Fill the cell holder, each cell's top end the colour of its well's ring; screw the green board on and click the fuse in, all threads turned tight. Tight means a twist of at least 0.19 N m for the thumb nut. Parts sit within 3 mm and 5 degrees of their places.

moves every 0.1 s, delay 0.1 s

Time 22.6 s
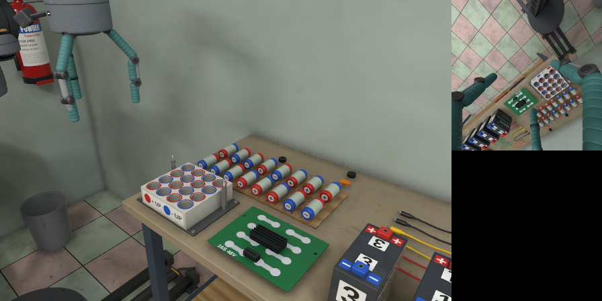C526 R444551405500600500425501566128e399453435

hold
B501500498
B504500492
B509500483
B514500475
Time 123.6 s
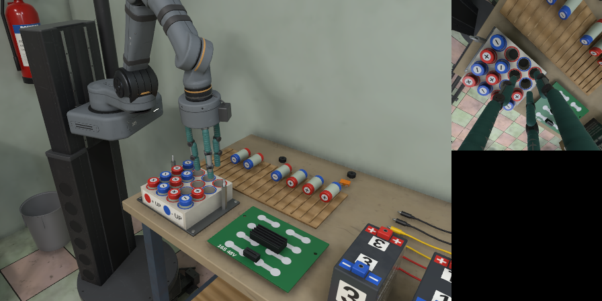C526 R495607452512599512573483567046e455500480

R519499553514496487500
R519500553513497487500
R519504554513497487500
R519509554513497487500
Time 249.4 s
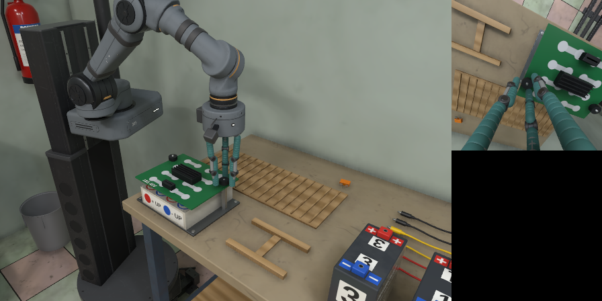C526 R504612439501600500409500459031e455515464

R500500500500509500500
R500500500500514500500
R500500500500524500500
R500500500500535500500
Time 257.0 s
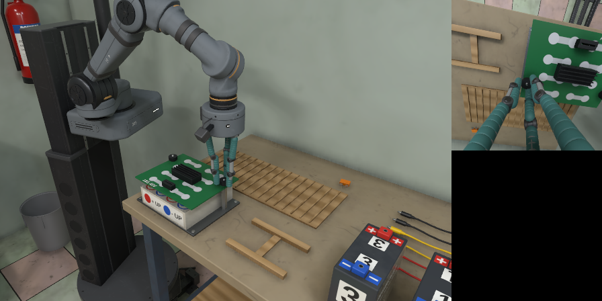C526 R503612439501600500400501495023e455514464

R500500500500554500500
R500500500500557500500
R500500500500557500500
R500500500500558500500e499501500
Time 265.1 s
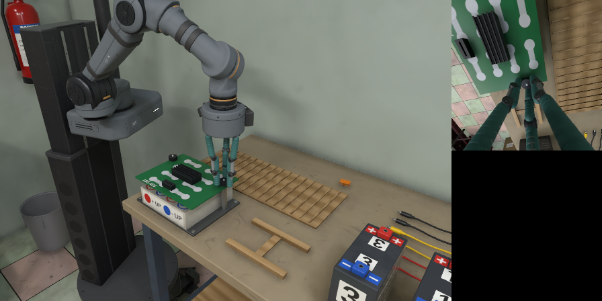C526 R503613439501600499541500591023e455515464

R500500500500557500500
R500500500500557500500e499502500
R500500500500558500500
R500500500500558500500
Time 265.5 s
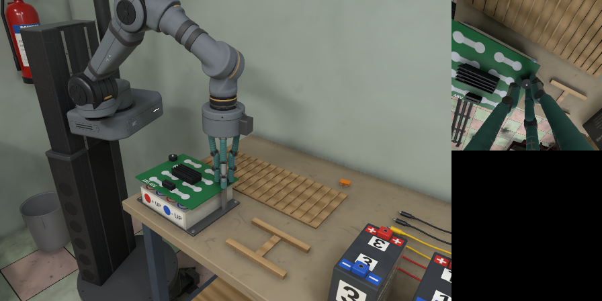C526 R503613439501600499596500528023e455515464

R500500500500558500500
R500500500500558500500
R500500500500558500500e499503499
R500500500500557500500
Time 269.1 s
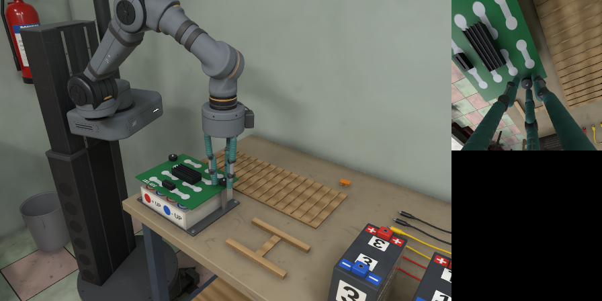C526 R503613439500600499518501598033e455515464

R500500500500443500500e498503499
R499500500500443500500
R499500500500442500500
R501500500500442500500
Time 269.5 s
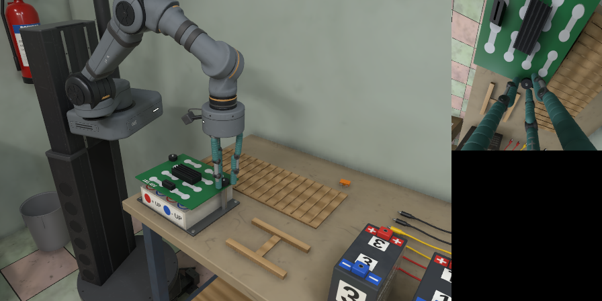C526 R503613439501600499437501577033e455515464

R501500500500442500500
R500500500500442501500
R499500500500444501500
R500501500500451500500
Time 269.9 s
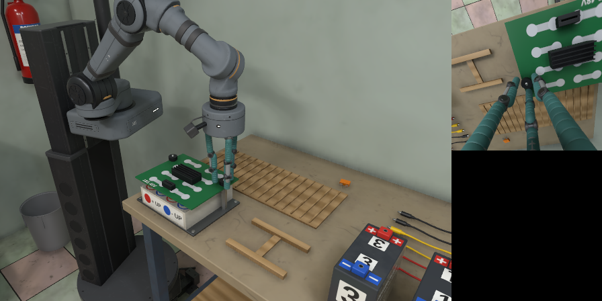C526 R503613439500600500400500502033e455515464

R500500500500461500500e498503500
R500500500500473500500
R500500500500484500500
R500500500500493500500
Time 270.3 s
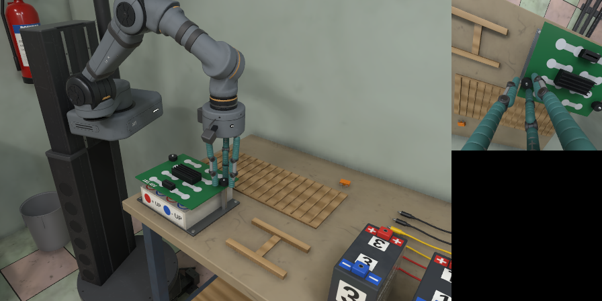C526 R503613439500600500409500459033e455515463

hold
hold
R500500500500502500481
R500500500500505500500
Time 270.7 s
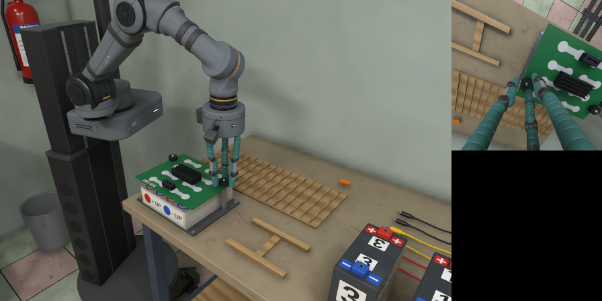C526 R503613439500600500409500458032e455515464

R500500500500509500500
R500500500500514500500
R500500500500524500500
R500500500500535500500
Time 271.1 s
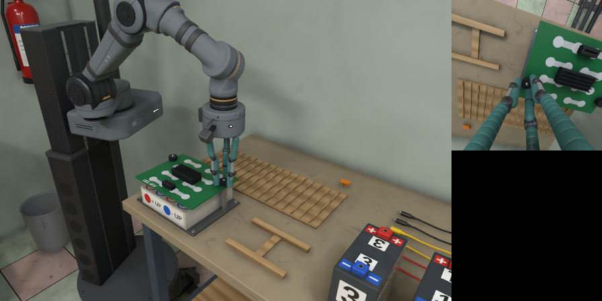C526 R503613439500600500402500481023e455515464

R500500500500545500500
R500500500500552500500
R500500500500555500500
R500500500500555500500e500502499
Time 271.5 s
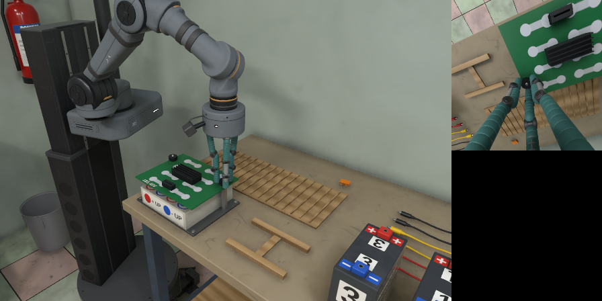C526 R503613439500600500415500552023e455515464

R500500500500555500500
R500500500500555500500
R500500500500555500500
R500500500500556500500
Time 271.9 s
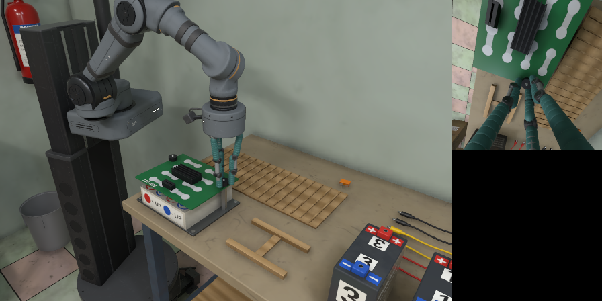C526 R503613439500600500481500598023e455515464

R500500500500555500500
R500500500500555500500e499501500
R500500500500555500500
R500500500500555500500
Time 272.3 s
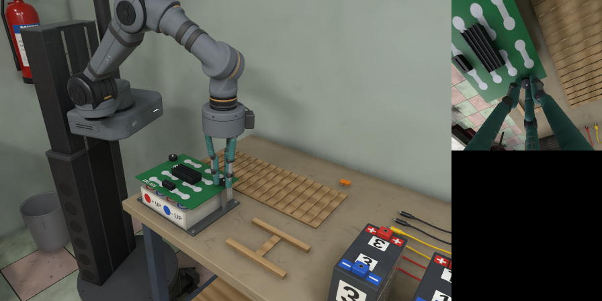C526 R503613439501600500559500580023e455515464

R500500500500556500500
R500500500500556500500e498501500
R500500500500556500500
R500500500500557500500
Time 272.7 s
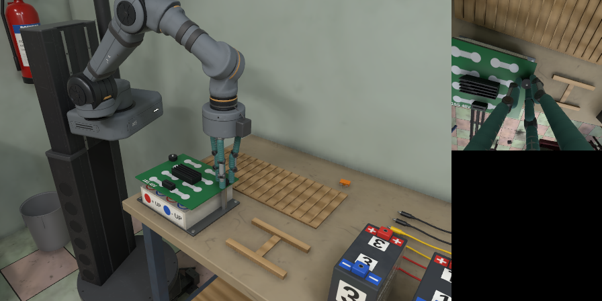C526 R503613439500600500599500511023e455515464

R500500500500557500500
R500500500500557500500
R500500500500558500500
R500500500500557500500e498502500
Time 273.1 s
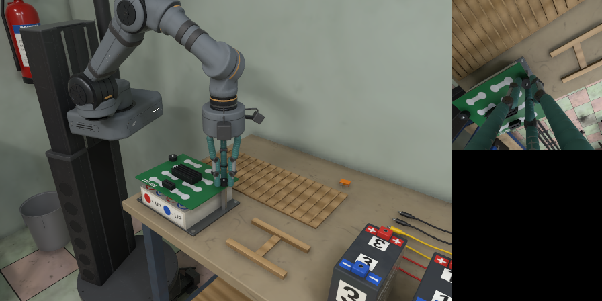C526 R503613439500600500576499435023e456514464

R500500500500552500500
R500500500500544500500
R500500500500529500500
R500500500500517500500
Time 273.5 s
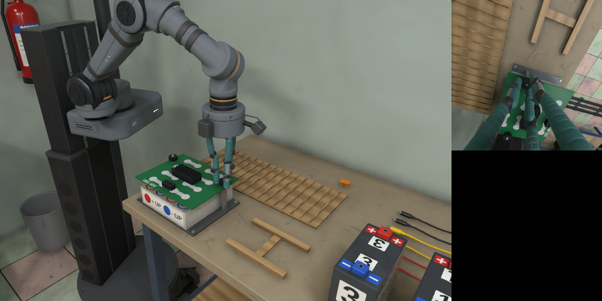C526 R503613439500600500526499403023e455515464

R500500500500510500500
hold
hold
R500500500500499500510
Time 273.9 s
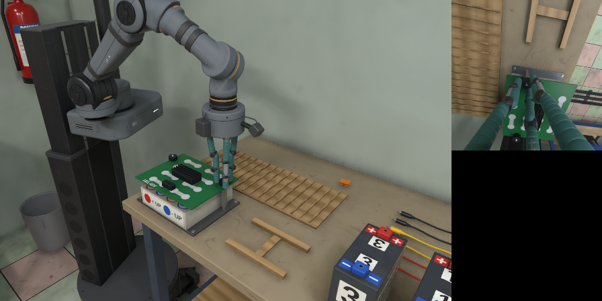C526 R503613439501600499518499402023e455515464

R500500500500497500500
R500500500500492500500
R501500500500486500500
R501500500500476500500
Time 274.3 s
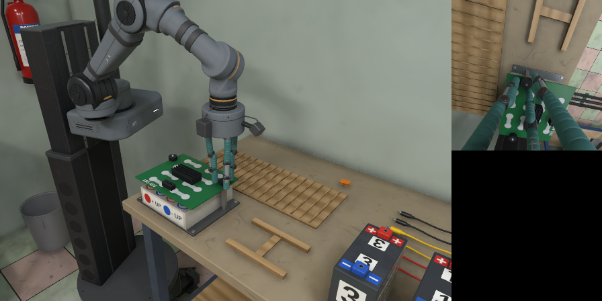C526 R503613439501600500531499405033e455515464

R500500500500465500500
R500500500500456500500
R500500500500449500500
R500500500500446500500
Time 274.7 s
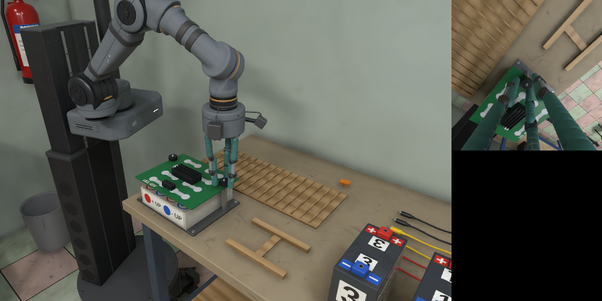C526 R503613439500600500581499441033e455515464

R500500500500446500500e499503499
R500500500500446500500
R499500500500445500500
R500500500500446500500
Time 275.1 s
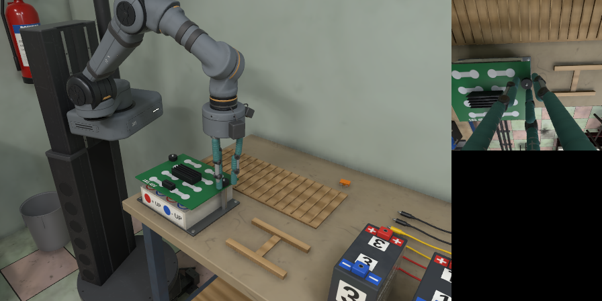C526 R503613439501600499598500520033e455515464

R500500500500447500500
R500500500500453500500
R500500500500461500500
R500500500500473500500
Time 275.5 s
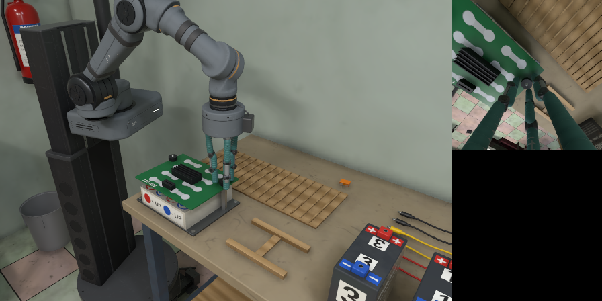C526 R503613439501600499562500578033e455515464

R500500500500484500500
R500500500500493500500
hold
hold
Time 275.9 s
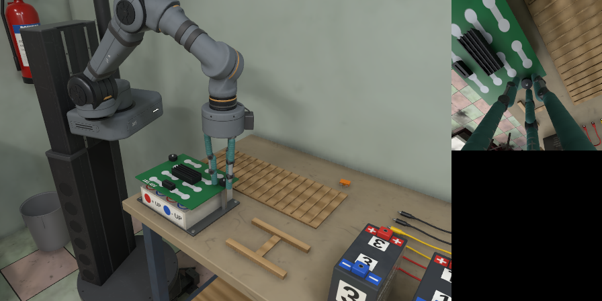C526 R503613439501600499550500587033e455514464

R500500500500502500481
R500500500500505500500
R500500500500509500500
R500500500500514500500
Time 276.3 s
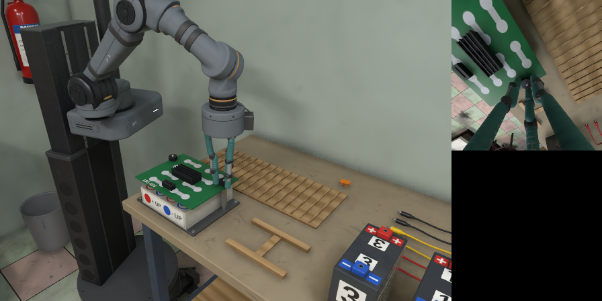C526 R503613439501600499556500583024e455514464

R500500500500524500500e499503499
R500500500500534500500
R500500500500542500500
R500500500500546500500
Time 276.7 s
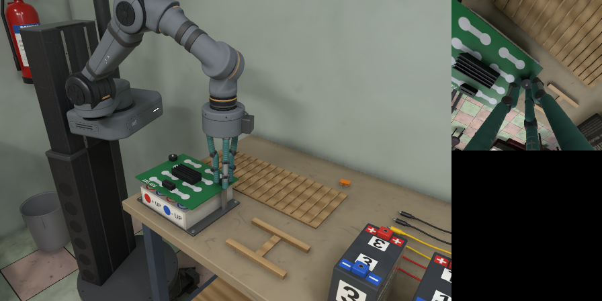C526 R503613439501600499587500549024e455515464

R500500500500547500500
R500500500500547500500
R500500500500546500500
R500500500500541500500
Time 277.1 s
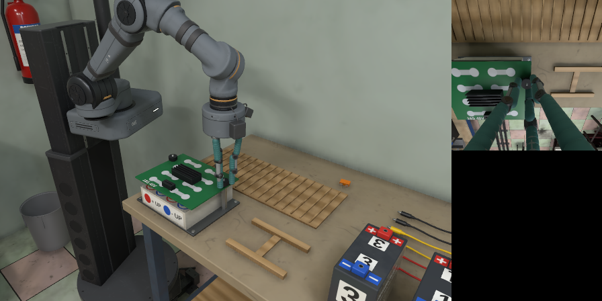C526 R503613439500600499599500484023e455515464

R500500500500528500500
R500500500500518500500
R500500500500511500500
hold
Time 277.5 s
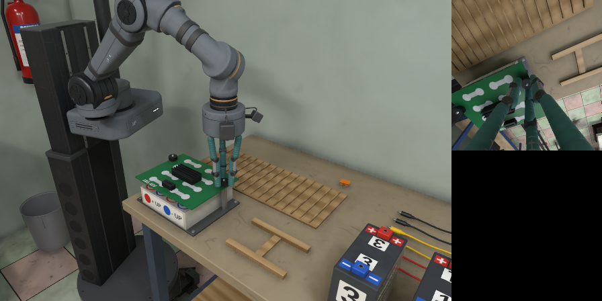C526 R503613439500600499591500458023e456514464

hold
R500500500500503500525
R500500500500505500500
hold
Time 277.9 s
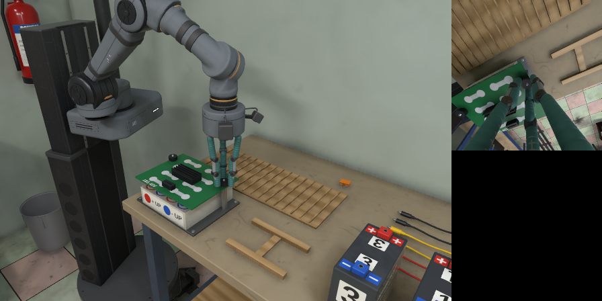C526 R503613439500600499589500455030e456514464

R501499500
R501494500
R503487501500500499500e496498502
R512476504499500498500e499497505
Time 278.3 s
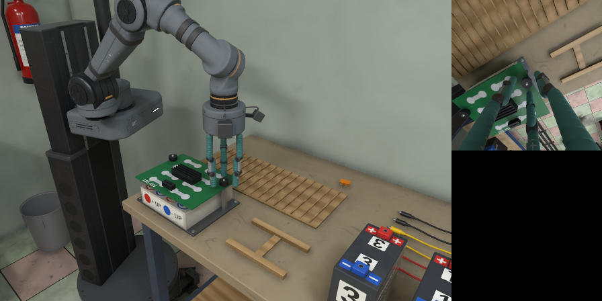C526 R504610439501600499589499454048e455514464

R522469507498500498500
R538475513498500496500
R549487516497501495500
R555495518496501494500
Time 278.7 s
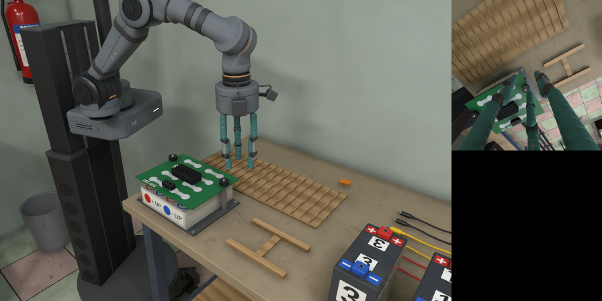C526 R519600444506600496588493453048e461513468

R557498518496501493500
R557499518496501493500
R557500519496501493500
R558502519496500493500
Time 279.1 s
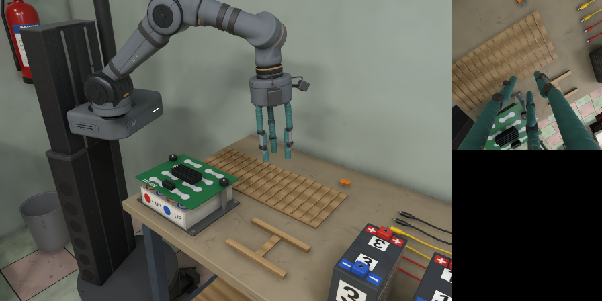C526 R543599452515598491586482452048e476519475

R558505518496500492500
R558512518496501492500
R557519518496501492500
R558527518496500492500e537536517
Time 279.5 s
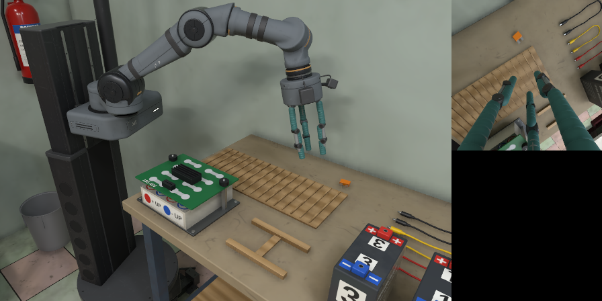C526 R568604460525596486583471453048e492529482

R557531517496501492500e537541518
R553533515496501493500e534542519
R546532513496500494500
R531529509497500495500
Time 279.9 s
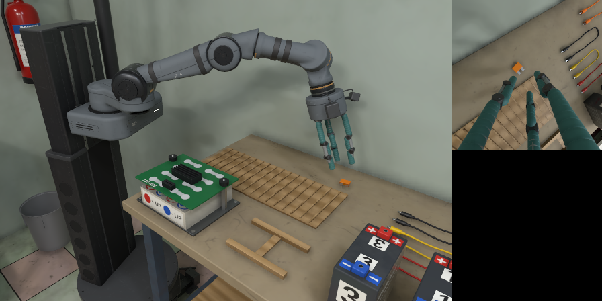C526 R590617468533593481580462454048e508547491

R517525504
R507516499
R503508499
hold
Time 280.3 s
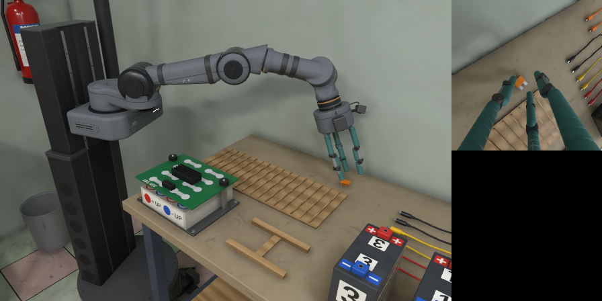C526 R595625469535591479579460454048e511553493

R500501500500500499500
hold
hold
R500502499
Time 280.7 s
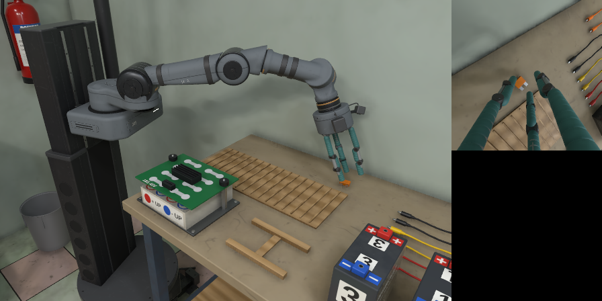C526 R595625469536591479579459454048e510553492

R501505500
R501509499
R501512499
R501511499
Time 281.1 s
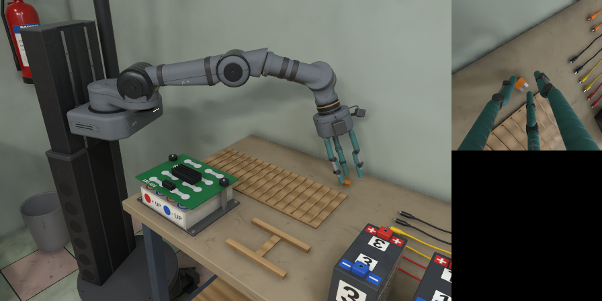C526 R595629469536591479579459454048e511556492

R501507499
hold
hold
hold
R500502500500500500467
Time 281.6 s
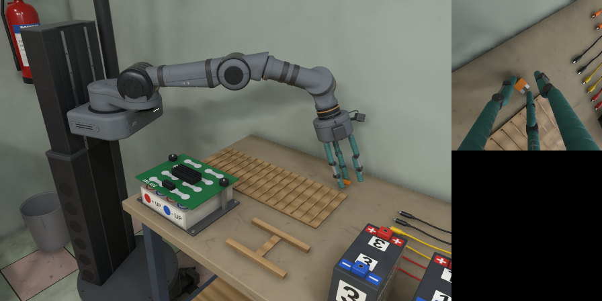C526 R595630468536591479578459454048e511557492

R501504500
hold
hold
hold
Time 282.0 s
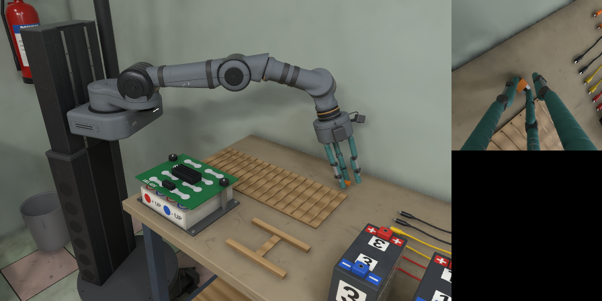C526 R596632468536591479578459454029e511558492

hold
hold
R500499500
R499494500500499500500
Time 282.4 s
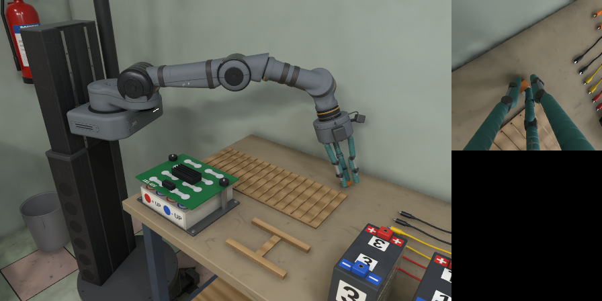C526 R596631468536591479578459454025e511557492

R497489501499497501500
R493486503498492504500
R487487506497485508500
R481493511496476511500
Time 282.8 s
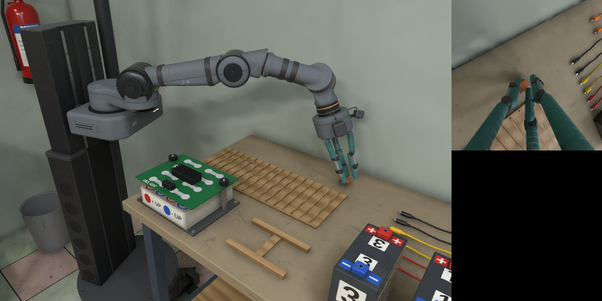C526 R594626469534592480584461462025e510552492

R475499514495469513500
R472501515495465514500
R470501516496464514500
R469501516498464514500
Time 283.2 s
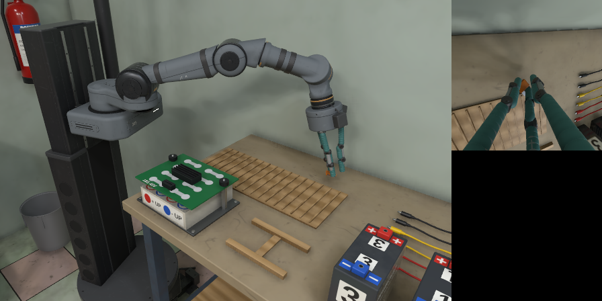C526 R583626475524596487597477509025e507545492

R469502516499463514500
R469502517500463513500
R470501518501463512500
R472500519503463511500e495496501
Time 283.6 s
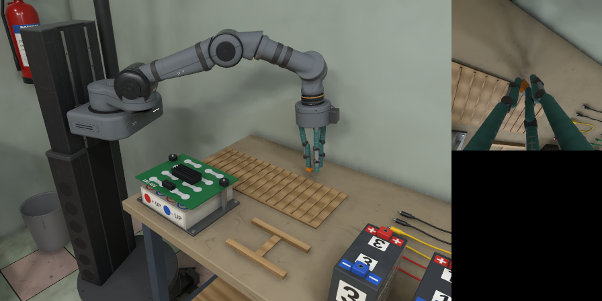C526 R570626482511599494580495560025e504539493

R473501521504462510500
R474501523505462509500
R475500524506462509500
R477500525508462508500
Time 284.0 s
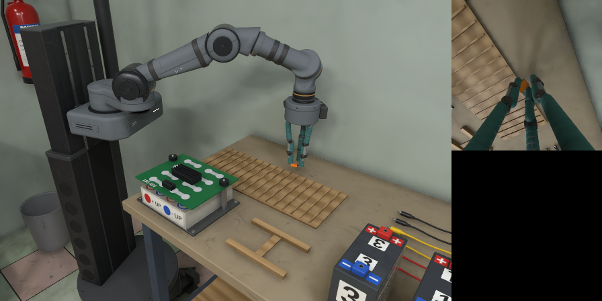C526 R558626491498600502535499594025e503537495

R479500526509463507500
R481499527510463506500
R481499528511463506500
R482499528512463505500
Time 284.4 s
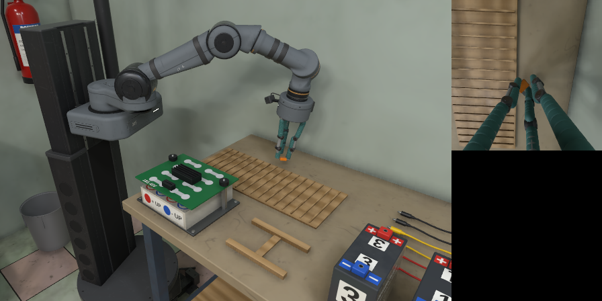C526 R549626503485598510480487597025e504536499

R483499527513463504500
R483499525514465503500
R484500524514467503500
R487504520512473502500
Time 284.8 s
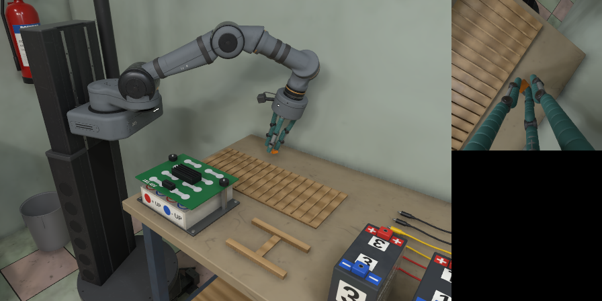C526 R541626514472594517435468569025e507538503

R491509514510480501500
R495509507506489501500
R498507502
hold
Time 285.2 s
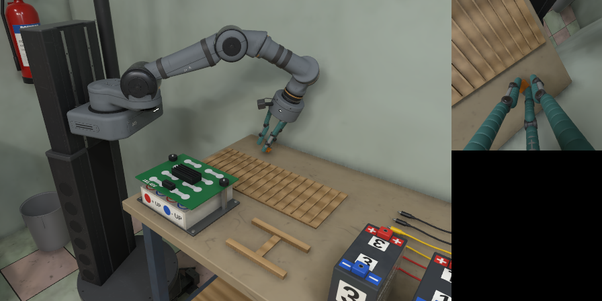C526 R538629520465592520421460547025e509541505

R500501500500500499500
hold
R500500500500500500500
hold
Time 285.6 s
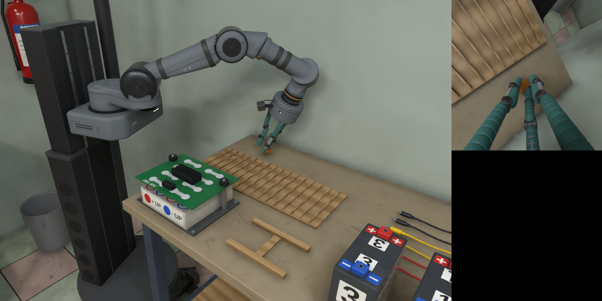C526 R538629520466592520421460546025e508541504

hold
hold
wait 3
R500501500
R500502500
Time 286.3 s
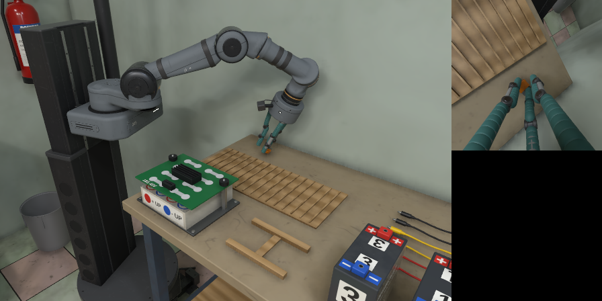C526 R538630520465592520421460546025e508541504

R500504500
R500506500499500499500
R500505500
R500503500
